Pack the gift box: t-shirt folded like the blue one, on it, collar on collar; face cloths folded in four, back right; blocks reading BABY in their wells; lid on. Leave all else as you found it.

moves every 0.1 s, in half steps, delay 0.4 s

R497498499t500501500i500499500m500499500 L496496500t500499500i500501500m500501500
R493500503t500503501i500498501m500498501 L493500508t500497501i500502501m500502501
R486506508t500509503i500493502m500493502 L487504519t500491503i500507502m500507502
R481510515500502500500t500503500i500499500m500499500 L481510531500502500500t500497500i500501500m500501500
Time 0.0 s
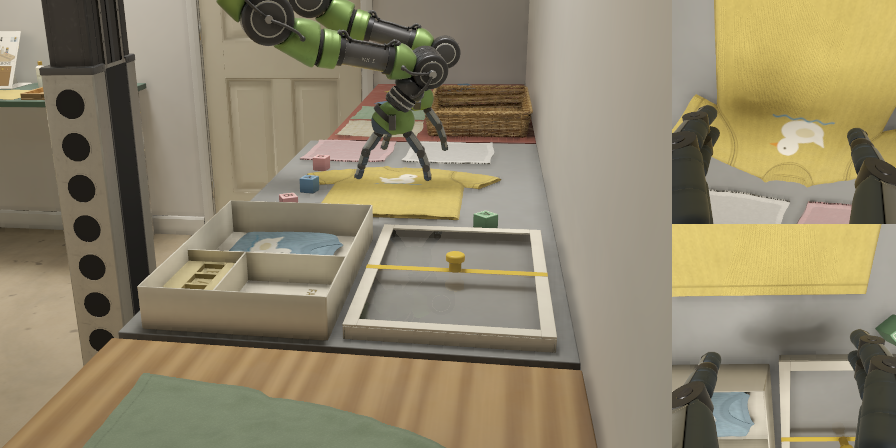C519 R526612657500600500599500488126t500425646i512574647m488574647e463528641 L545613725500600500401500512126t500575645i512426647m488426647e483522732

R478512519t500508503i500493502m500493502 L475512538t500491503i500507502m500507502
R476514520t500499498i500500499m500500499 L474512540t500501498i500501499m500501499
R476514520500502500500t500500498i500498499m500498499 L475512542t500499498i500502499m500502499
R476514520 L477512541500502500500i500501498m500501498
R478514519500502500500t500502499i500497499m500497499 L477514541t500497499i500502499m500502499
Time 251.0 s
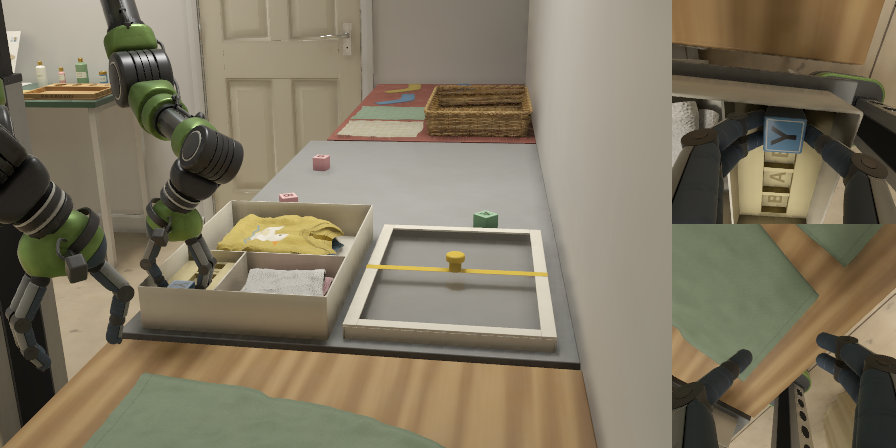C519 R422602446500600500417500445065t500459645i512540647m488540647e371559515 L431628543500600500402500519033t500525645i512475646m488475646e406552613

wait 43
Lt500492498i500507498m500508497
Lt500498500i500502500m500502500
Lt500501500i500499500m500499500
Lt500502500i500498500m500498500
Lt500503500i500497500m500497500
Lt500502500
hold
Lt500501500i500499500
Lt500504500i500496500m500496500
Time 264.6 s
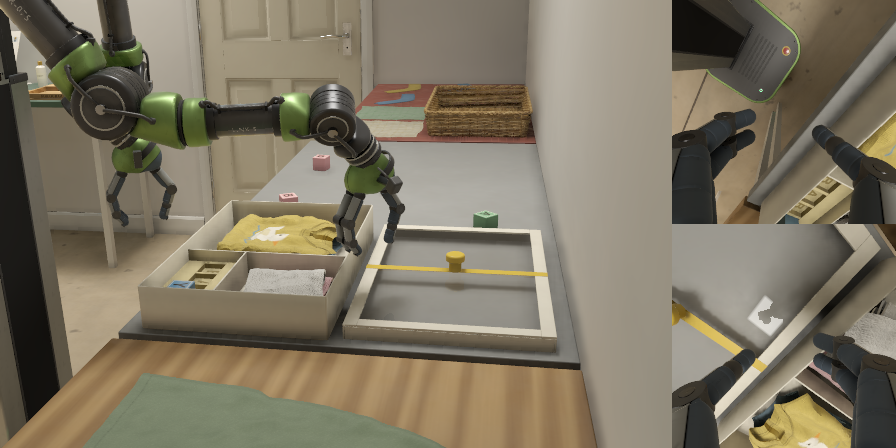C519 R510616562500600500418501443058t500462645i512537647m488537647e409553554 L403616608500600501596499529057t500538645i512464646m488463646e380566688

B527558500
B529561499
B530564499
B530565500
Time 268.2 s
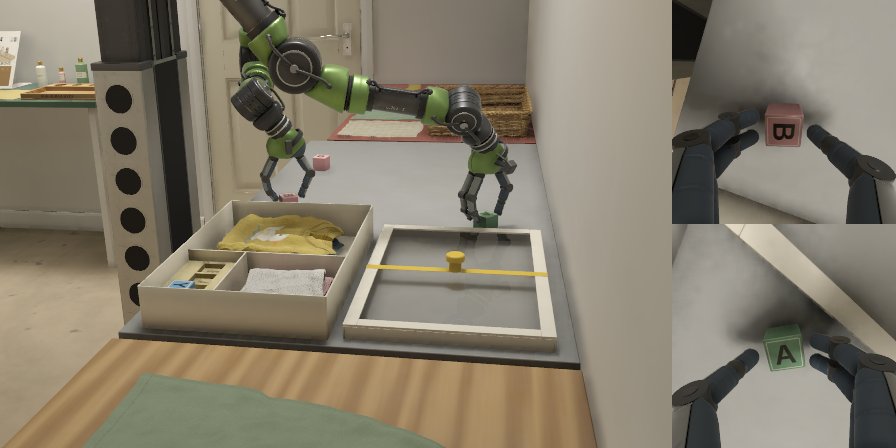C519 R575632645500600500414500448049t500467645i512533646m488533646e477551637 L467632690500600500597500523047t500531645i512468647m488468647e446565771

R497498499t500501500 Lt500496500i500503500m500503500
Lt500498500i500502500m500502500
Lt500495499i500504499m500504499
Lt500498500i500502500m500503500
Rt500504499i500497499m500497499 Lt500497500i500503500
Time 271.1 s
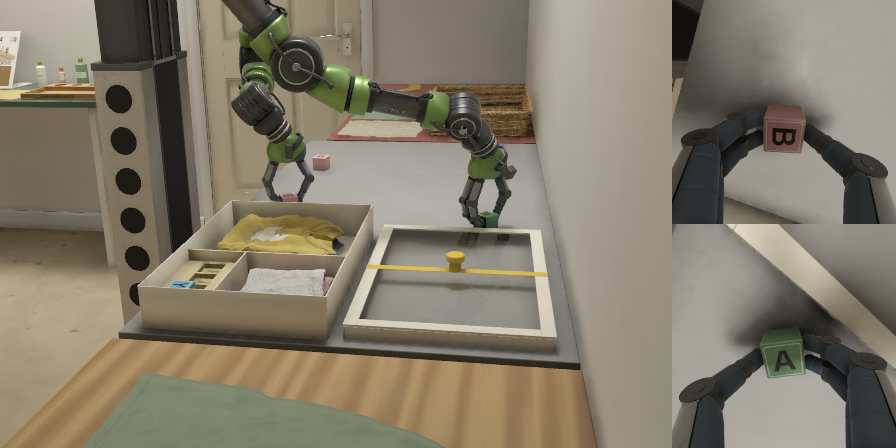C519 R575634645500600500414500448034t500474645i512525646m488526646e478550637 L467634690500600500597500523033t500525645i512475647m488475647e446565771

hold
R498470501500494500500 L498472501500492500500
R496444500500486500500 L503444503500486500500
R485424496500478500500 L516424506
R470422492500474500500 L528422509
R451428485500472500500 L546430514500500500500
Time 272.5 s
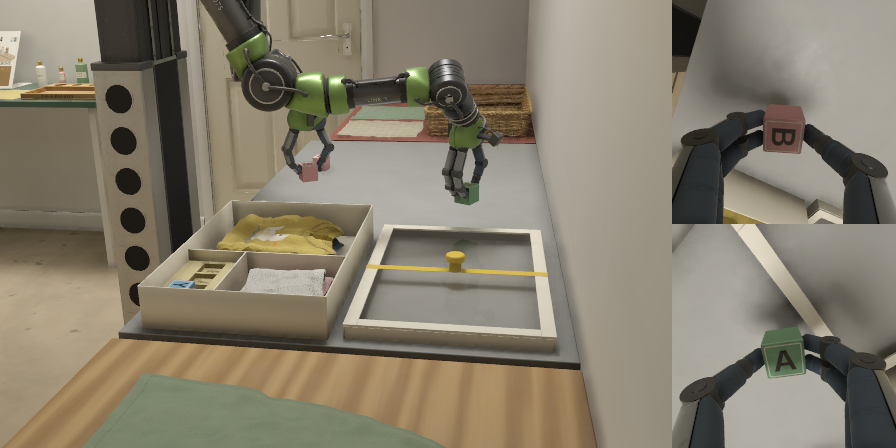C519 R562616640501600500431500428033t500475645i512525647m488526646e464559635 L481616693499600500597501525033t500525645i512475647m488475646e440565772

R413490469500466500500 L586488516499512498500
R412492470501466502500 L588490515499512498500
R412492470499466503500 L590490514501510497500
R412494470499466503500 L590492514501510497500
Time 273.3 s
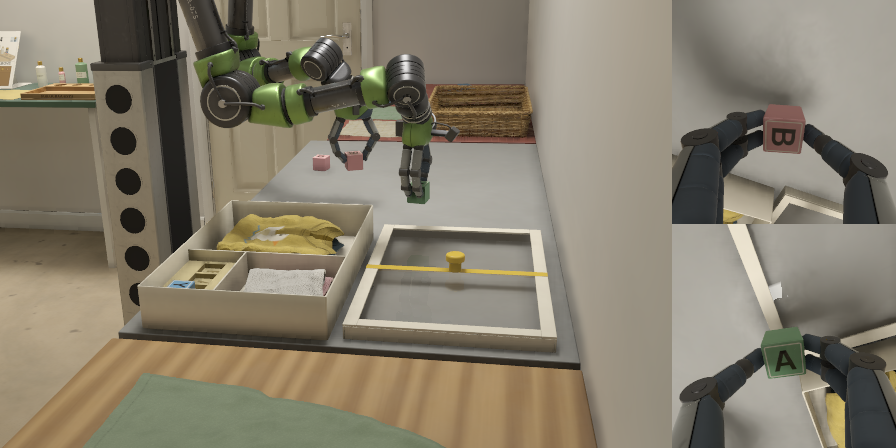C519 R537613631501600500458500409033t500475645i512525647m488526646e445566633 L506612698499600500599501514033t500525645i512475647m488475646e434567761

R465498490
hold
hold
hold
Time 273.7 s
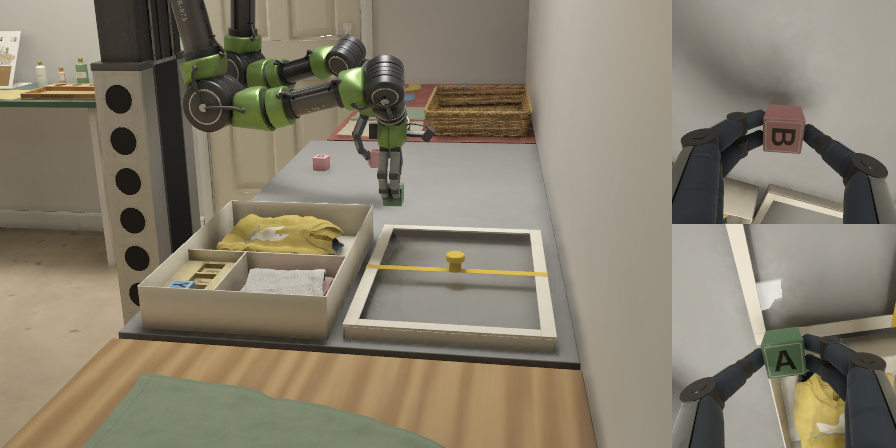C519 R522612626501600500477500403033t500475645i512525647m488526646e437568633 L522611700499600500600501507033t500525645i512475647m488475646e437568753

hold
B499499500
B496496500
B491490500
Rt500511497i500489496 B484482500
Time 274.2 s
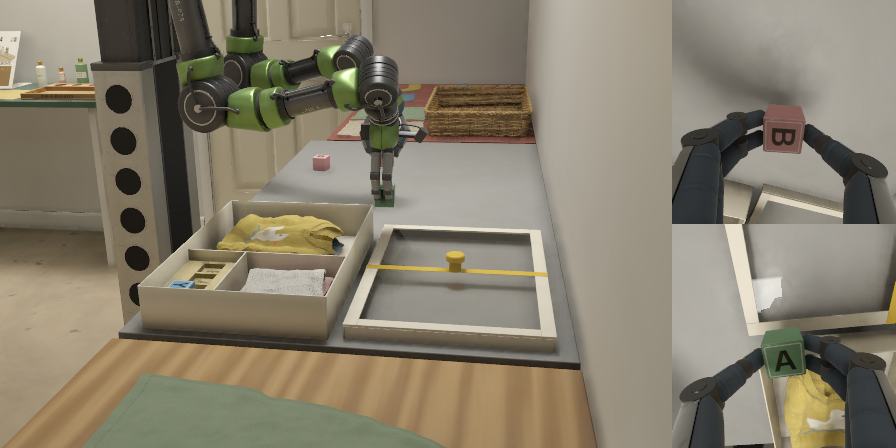C519 R519612625500600500480500402033t500475645i512525647m488526646e434568634 L525611700500600500600500506033t500525645i512475647m488475646e439569751

B477474500
B470467500
B465462500
B460457500
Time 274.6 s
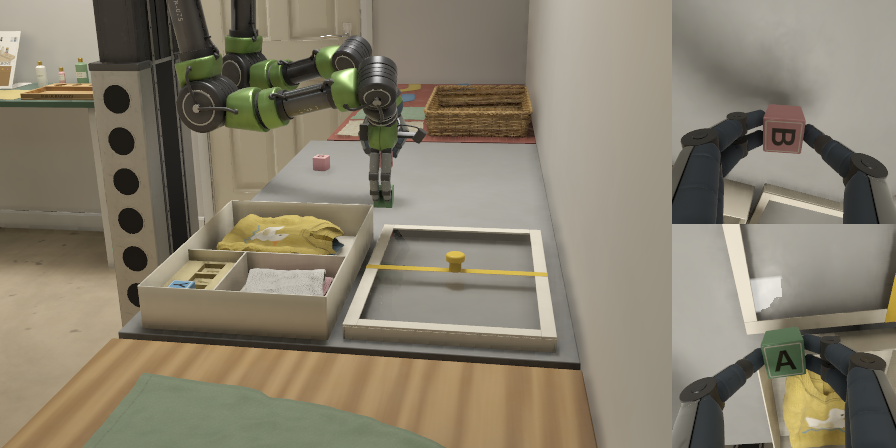C519 R518612624500600500480500402033t500475645i512525647m488526646e432568632 L523611699500600499600500506033t500525645i512475647m488475646e437569750

B457453500
B455450500
B453449500
B452448500
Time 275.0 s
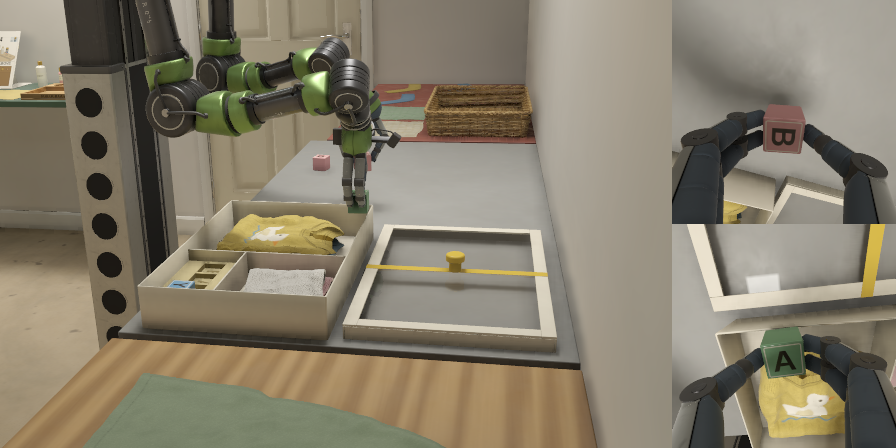C519 R503612614500600500480500402033t500475645i512524646m488525646e418568623 L508611689500600500600500506033t500525645i512475647m488475646e423568740

B452448501
B454449501
B456452500
B460456500
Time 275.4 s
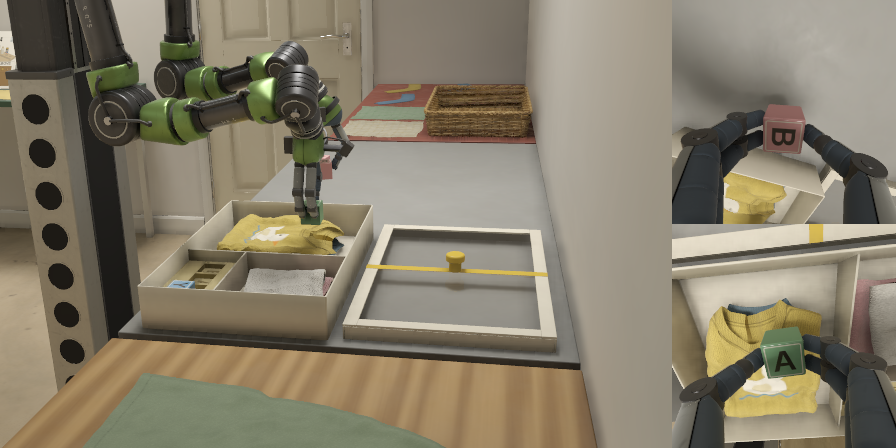C519 R480612599500600500480500402033t500475645i512524646m488525646e395568607 L485611674500600500600500506033t500525645i512475647m488475646e400568725

B464461500
B469467500
B475473500
B482480500
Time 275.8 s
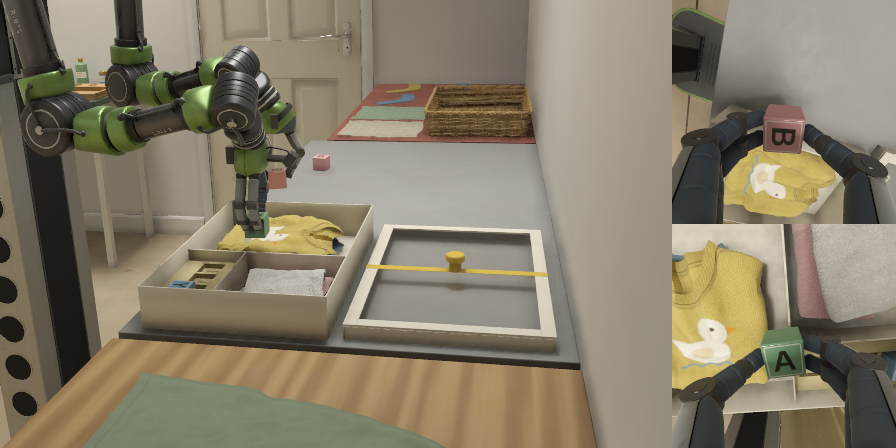C519 R456612582500600500480500402033t500475645i512524646m488525646e371568591 L461611657500600500600500506033t500525645i512475647m488475646e376569709

B489487500
hold
Lt500489497m500511497
hold
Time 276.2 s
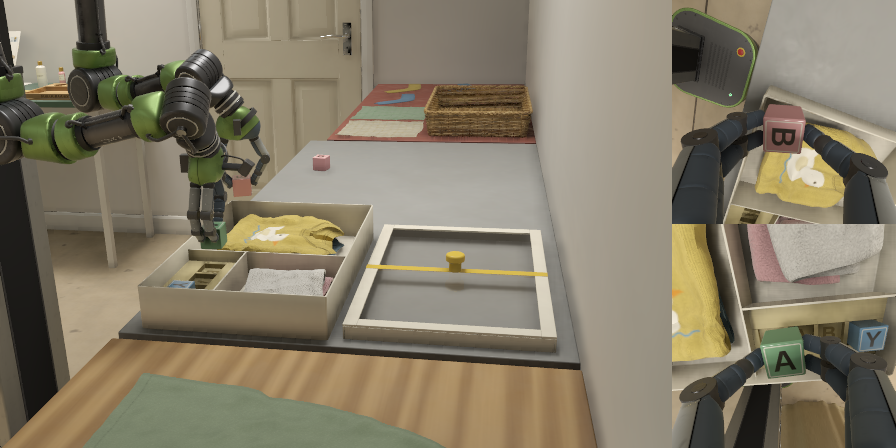C519 R439612571500600500480500402033t500475645i512524646m488525646e355568580 L444611646500600500600500506033t500525645i512475647m488475646e359569698

hold
hold
hold
hold
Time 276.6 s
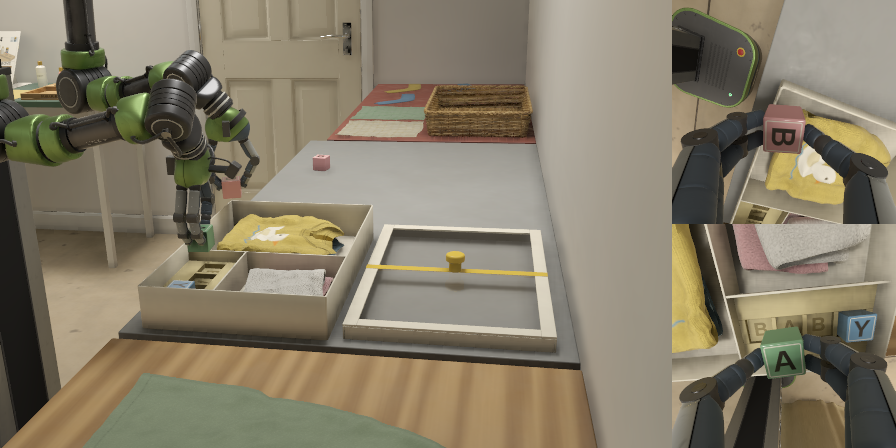C519 R436612569500600500480500402033t500475645i512524646m488525646e351568577 L441611644500600500600500506033t500525645i512475647m488475646e356569695

hold
hold
hold
hold
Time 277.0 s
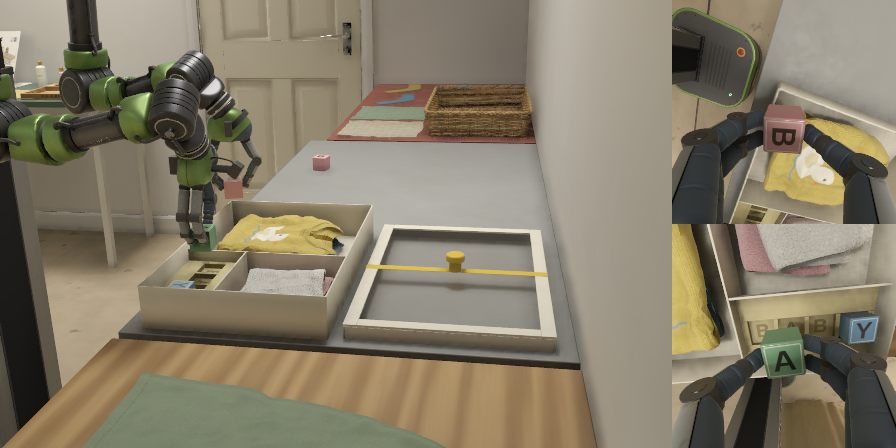C519 R436612569500600500480500402033t500475645i512524646m488525646e351568578 L441611644500600500600500506033t500525645i512475647m488475646e356568695

hold
hold
R496510495500502500500
R493522490500506500500
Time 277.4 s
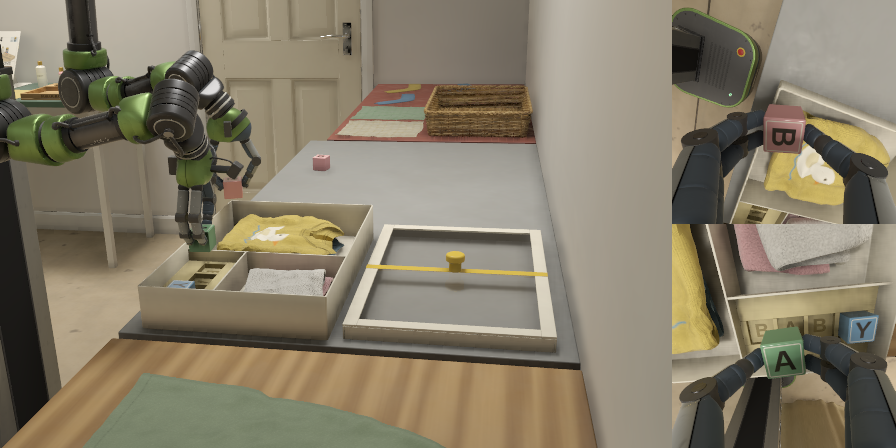C519 R436612569500600500480500402033t500475645i512524646m488525646e351568577 L441611644500600500600500506033t500525645i512475647m488475646e356569695

R492534486500508500500
R491538484500508500500
R492538488
R495538494
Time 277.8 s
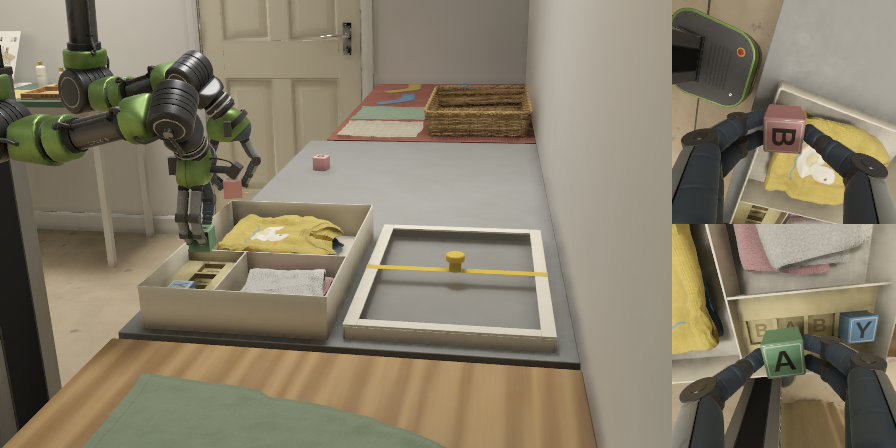C519 R436612569500600500480500402033t500475645i512524646m488525646e351568577 L441611644500600500600500506033t500525645i512475647m488475646e356569695

R497538497
R498536501
R498526501
hold
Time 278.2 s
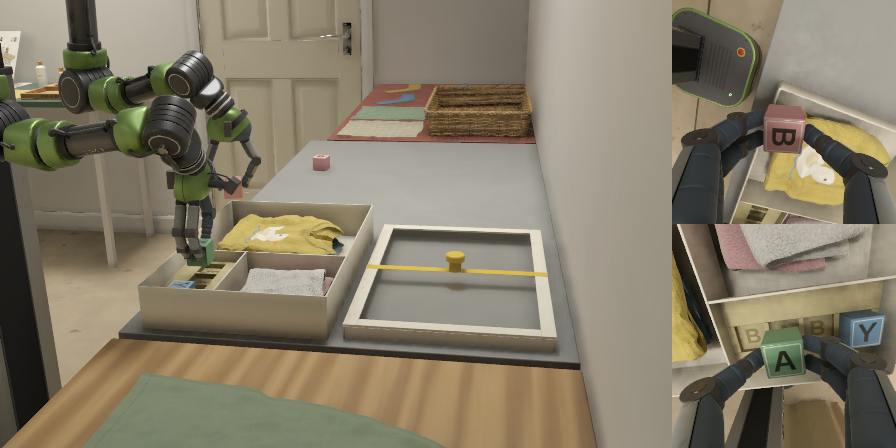C519 R435619567500600500476500403033t500475645i512524646m488525646e350568578 L441611644500600500600500506033t500525645i512475647m488475646e356569695

hold
hold
hold
R498502501
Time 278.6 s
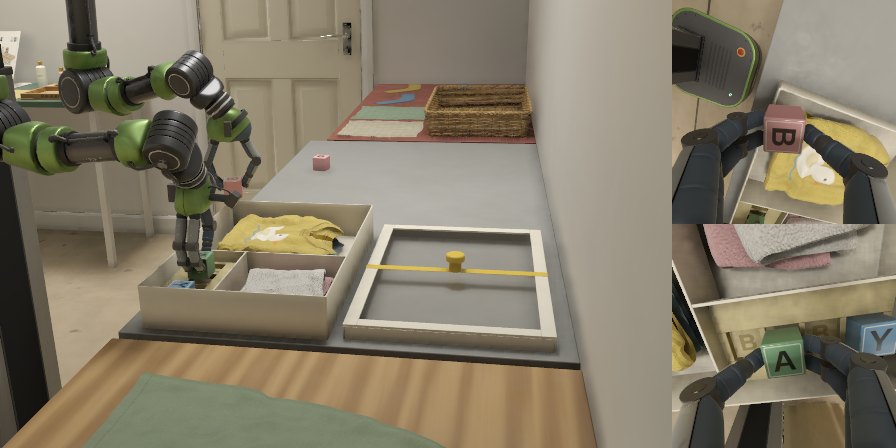C519 R435624566500600500476500403033t500475645i512524646m488525646e349568578 L441611644500600500600500506033t500525645i512475647m488475646e356569695

R498504501
R498508501
R498508501
R498508501
R498508501
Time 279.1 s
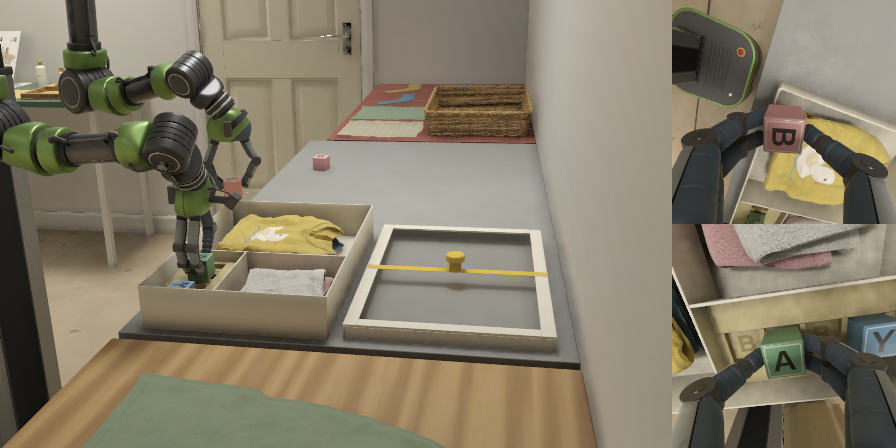C519 R435625566500600500476500403033t500475645i512524646m488525646e349568578 L441611644500600500600500506033t500525645i512475647m488475646e356569695

R498510501
R498510501
hold
hold
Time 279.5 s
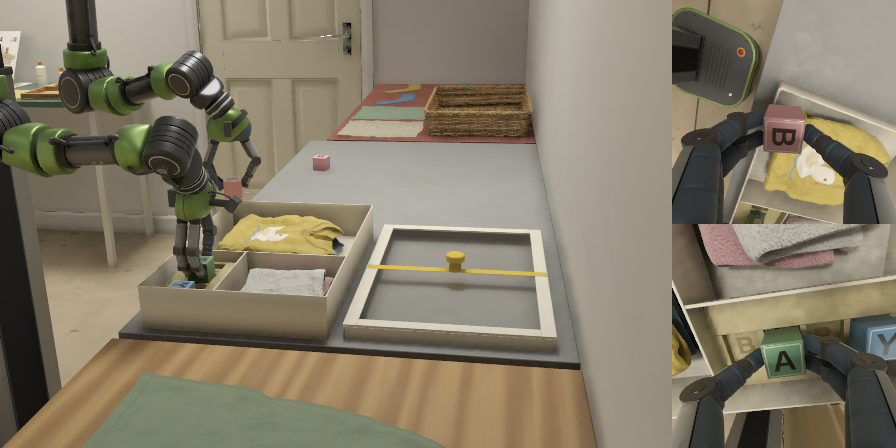C519 R435626566500600500476500403033t500475645i512524646m488525646e349568578 L441611644500600500600500506033t500525645i512475647m488475646e356569695

Ri500490498m500489497
hold
hold
Rt500505499i500495499m500495499
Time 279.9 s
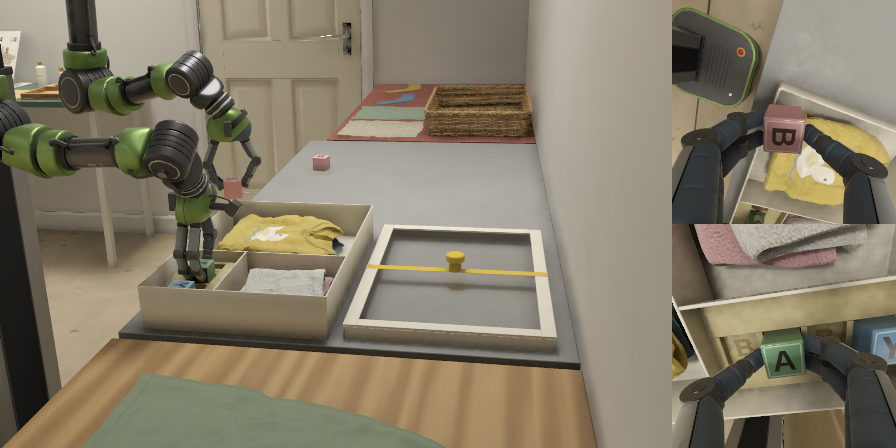C519 R435627566500600500476500403033t500475645i512524646m488525646e349568578 L441611644500600500600500506033t500525645i512475647m488475646e356569695

Rt500500499i500500499m500500501
Rt500499500i500501500m500501500
Rt500498500i500503500m500503500
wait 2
Rt500496500i500504500m500504500
Rt500496500i500504500
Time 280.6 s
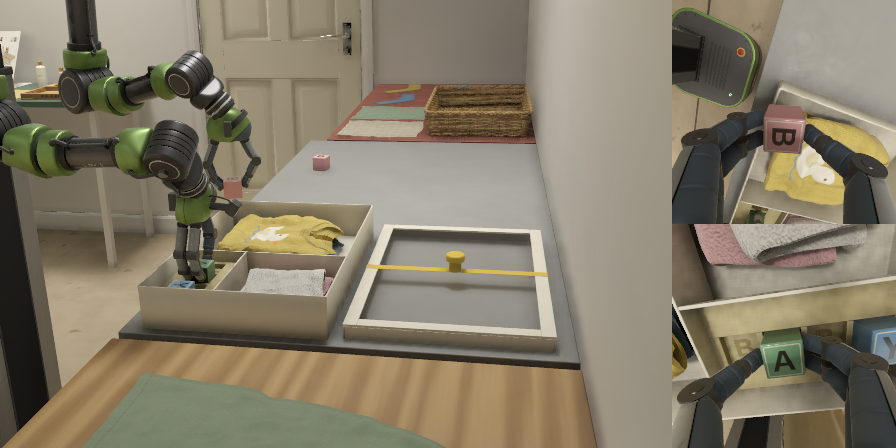C519 R435628566500600500476500403036t500473645i512526646m488527647e349568578 L441611644500600500600500506033t500525645i512475647m488475646e356569695

R498500501t500496500i500504500
hold
R498492501t500497500i500502500m500502500
R498480501i500502500
R498468501t500497500i500503500m500503500
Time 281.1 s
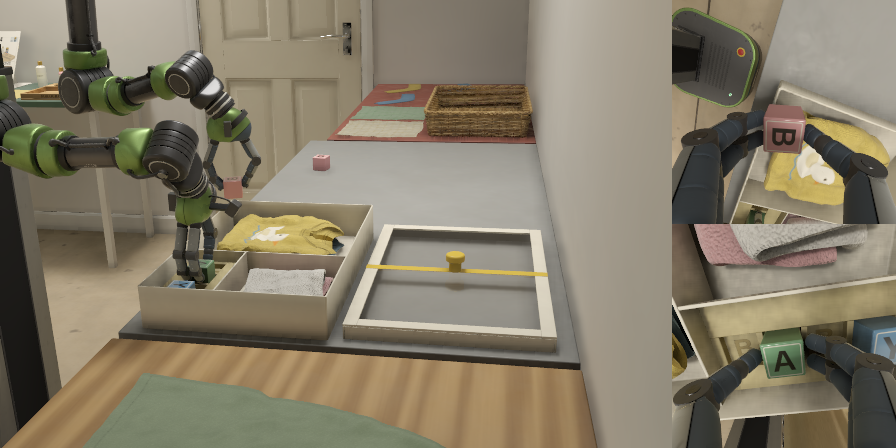C519 R435628566500600500476500403045t500469645i512530646m488531647e349568578 L441611644500600500600500506033t500525645i512475647m488475646e356569695

R498462501m500502500
R498466501
R498476501
hold
hold
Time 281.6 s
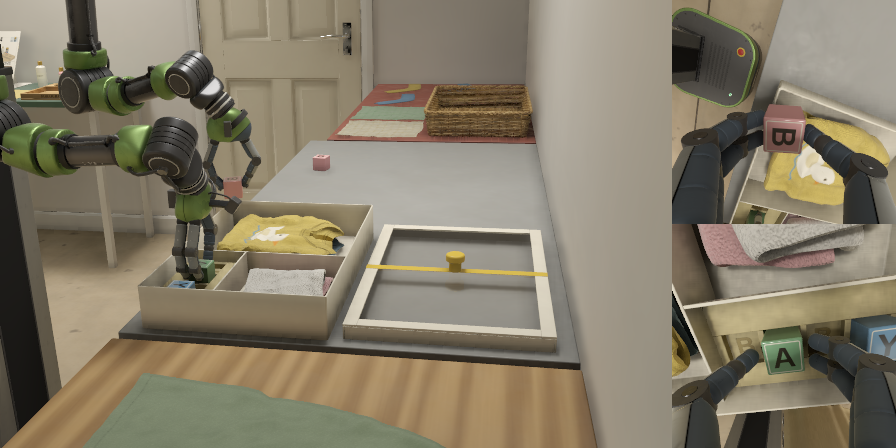C519 R435626567500600500476500403050t500465645i512533646m488533647e349568578 L441611644500600500600500506033t500525645i512475647m488475646e356569695

hold
hold
R507474473500504500500t500499500i500501500m500501500
R517454442500506500500t500498500i500502500m500502500
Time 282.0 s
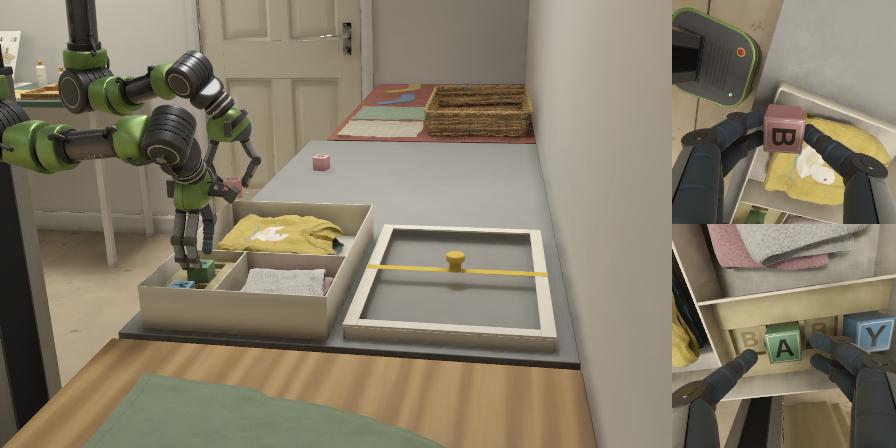C519 R435621567500600500476500403053t500464645i512534646m488534647e349568578 L441611644500600500600500506033t500525645i512475647m488475646e356569695

R526442411499510498500
R531448394499512498500i500502500m500502500 L498498495
R529460386500514500500 L499498468500504500500
R528470382500516500500t500499500m500502500 L497496435500508500500
R526476378498516501500 L494496410500510500500
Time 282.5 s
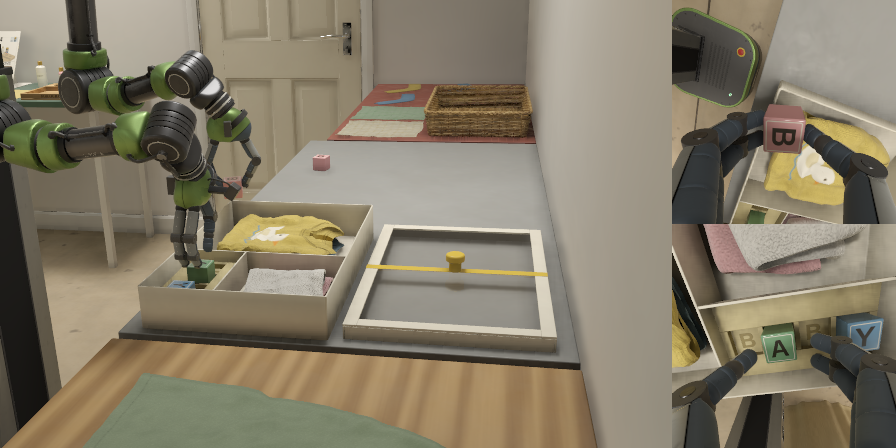C519 R436619564500600500474500403054t500464645i512535646m488535647e351568577 L441611644500600500600500506033t500525645i512475647m488475646e356569695

R525480377498518501500t500498500i500501500 L494496400500512500500
R524482375498518501500 L493496393500512500500
R522486374499518498500i500502500m500501500 L493496393500512500500
R517488374499516498500 L491496394500512500500
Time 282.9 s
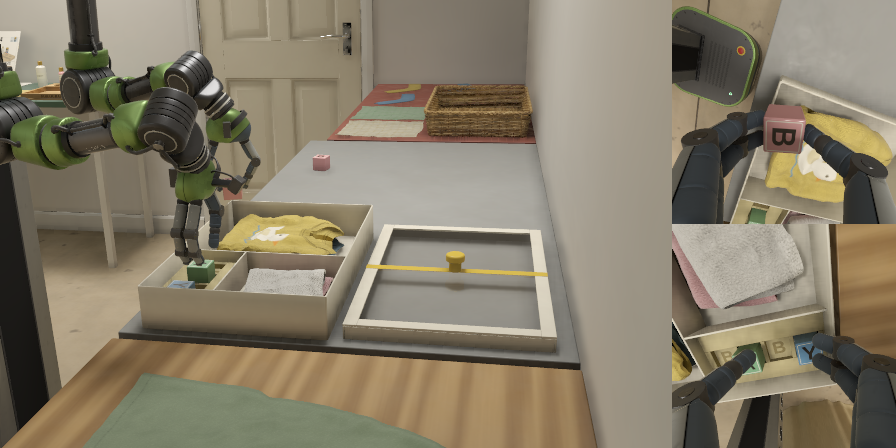C519 R441612547500600501468501405057t500463645i512537646m488537646e359566570 L441611641500600500600500505033t500525645i512475647m488475646e358569694

R515490374499514498500 L490496395500510500500
R514490375498514501500 L490498395500510500500
R512490376498514501500 L489498393498510501500
R510490377498512501500 L489498393498512501500
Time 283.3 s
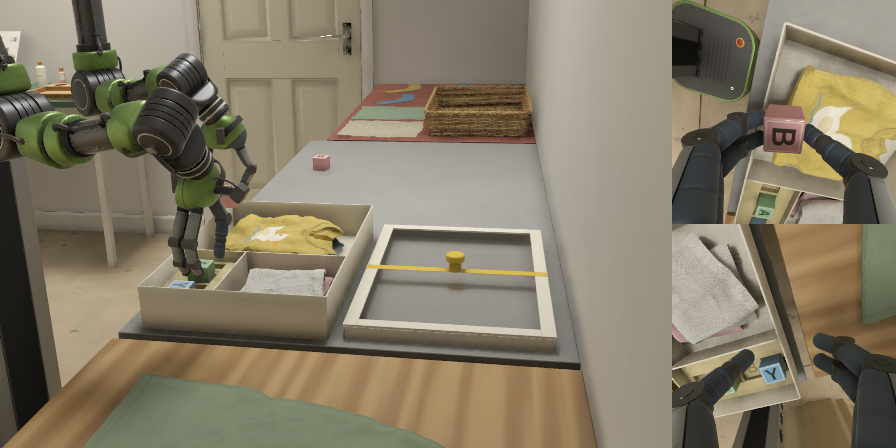C519 R444610530500600500460500408059t500461645i512537646m488537646e367562561 L441610627500600500600500500033t500525645i512475647m488475646e365569687

R507492376497512499500m500501500 L490500395498512501500
R506494377497512499500 L490500397498512501500
R504494382499510498500 L490500397497512499500
R501494414500508500500 L488500396499512498500
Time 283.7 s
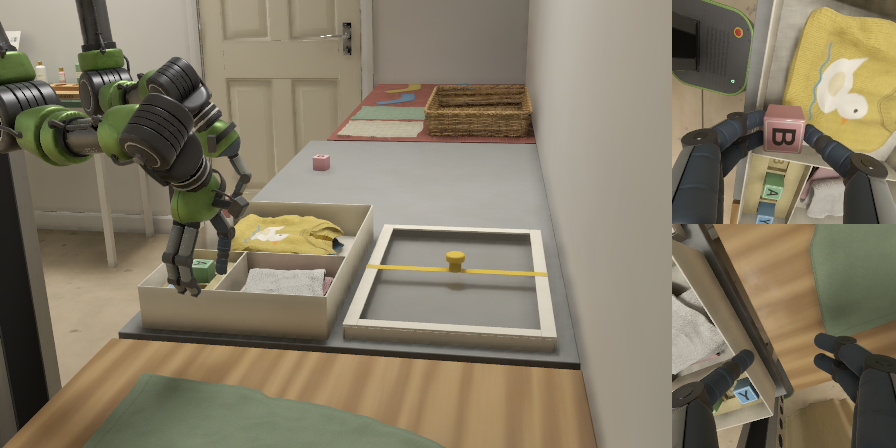C519 R447608508500600501452500412060t500461645i512538646m488538646e374556549 L439610608500600501600500493033t500525645i512475647m488475646e372568678

R500494452 L488502396500512500500
L486504397500510500500
L487504398498508501500
L485506399498508501500
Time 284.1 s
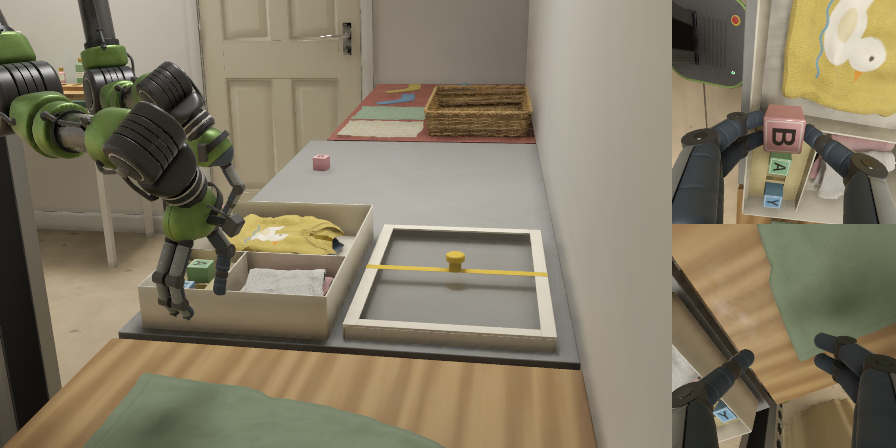C519 R449608488500600500447500416061t500461645i512538646m488538646e380546536 L438610591500600500599500487033t500525645i512475647m488475646e377566667

L485510399
L486524401499506498500
L486534412
L490530439
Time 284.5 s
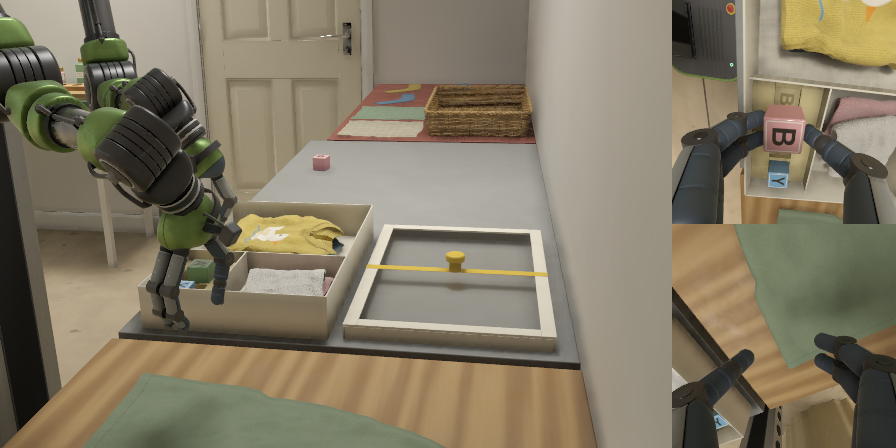C519 R449607482500600500445500417061t500461645i512538646m488539646e382541531 L436611575500600501598500481033t500525645i512475647m488475646e380561655

L491518467
L495506489498500501500
hold
hold
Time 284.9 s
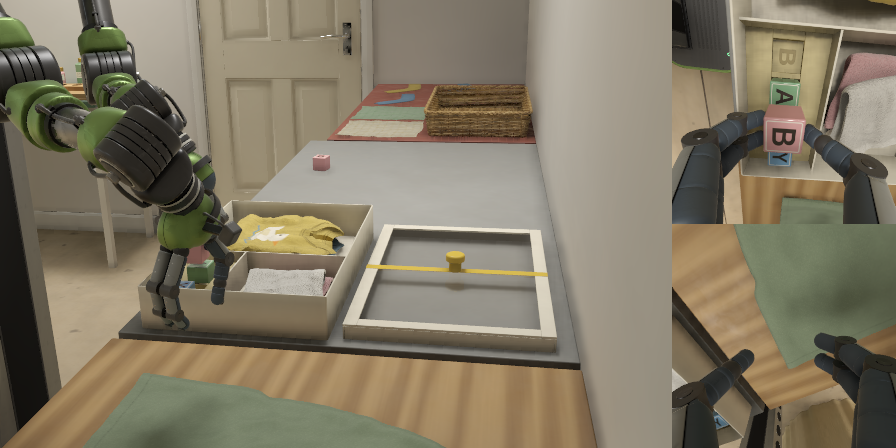C519 R449607482500600500445500417061t500461645i512538646m488539646e382541532 L434615559500600501598500478033t500525645i512475647m488475646e383554642

hold
Lm500512496
hold
hold
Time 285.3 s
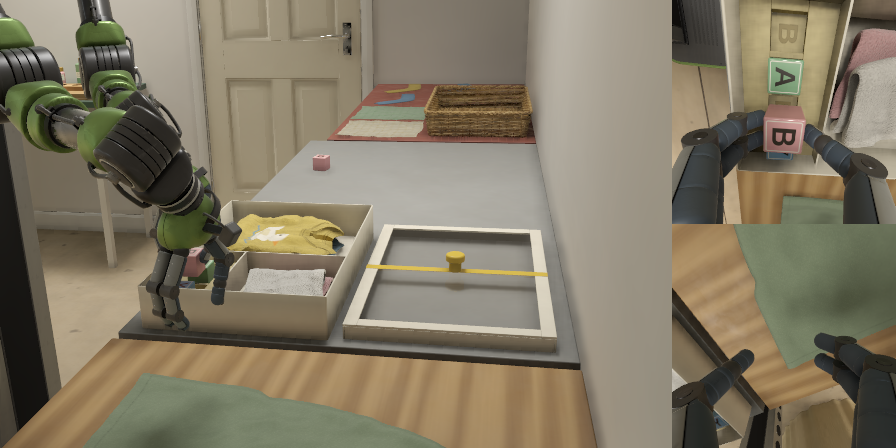C519 R449607482500600500445500417061t500461645i512538646m488539646e382541532 L433617555500600500597500478033t500525645i512475647m488475646e384552638

L500496504
hold
hold
L500498504
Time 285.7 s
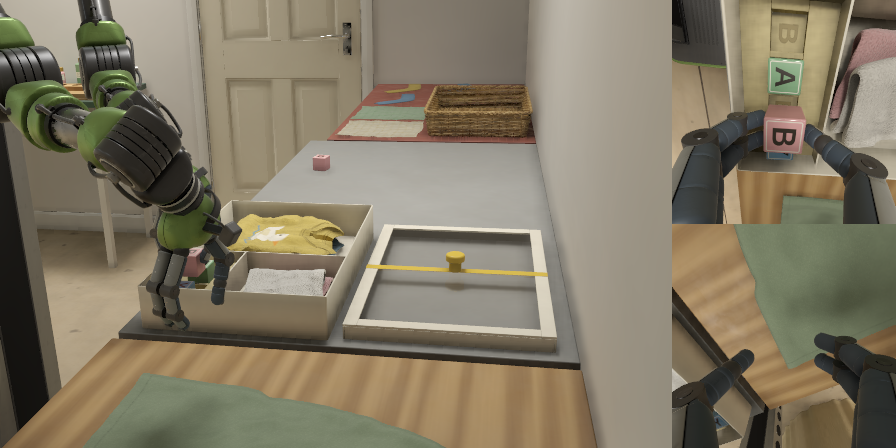C519 R449607482500600500445500417061t500461645i512538646m488539646e382541532 L433617554500600500597500478033t500525645i512475647m488476646e384552638

hold
hold
L497510503
L493520503500502500500
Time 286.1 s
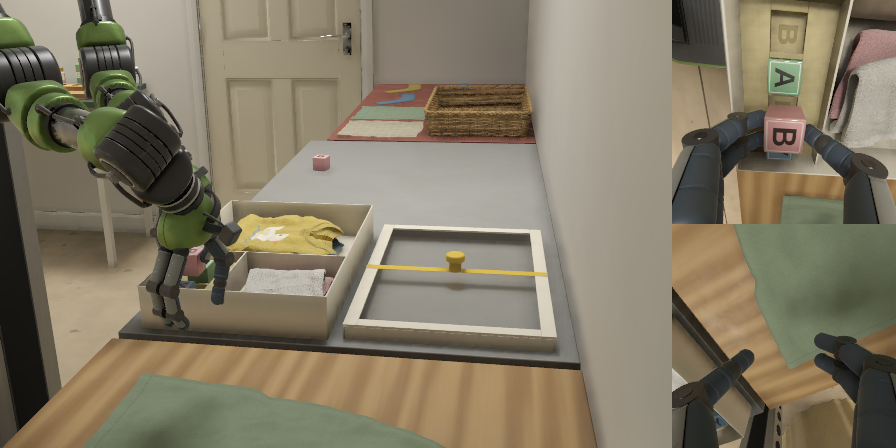C519 R449607482500600500445500417061t500461645i512538646m488539646e382541532 L434617555500600500597500478033t500525645i512475647m488476646e384552639

L493528503
L495528502
L497528503
L499526503
hold
